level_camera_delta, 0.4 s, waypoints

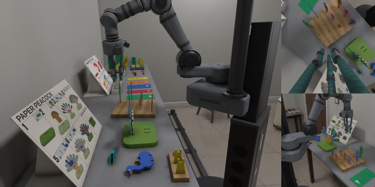R -137 243 993, 0 99 16, 100 0 -3, 27. Base. Camera 476, -1 32 95, 100 4 0

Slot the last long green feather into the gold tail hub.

R485542661483507501501 B500500500
